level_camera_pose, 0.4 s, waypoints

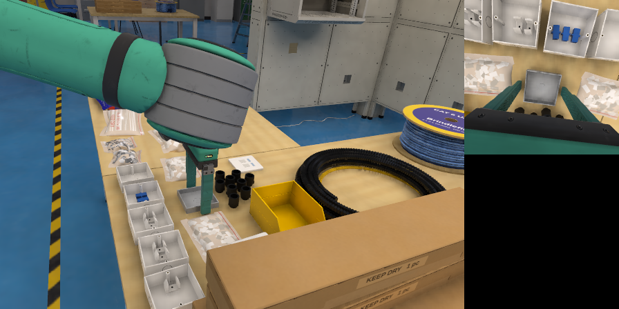R -54 514 721, 0 100 0, -40 0 92, 106. Camera 529, 3 47 88, 100 -7 0
R487628430500600500460500592106

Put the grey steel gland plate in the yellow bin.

R486628430500600500460500592072
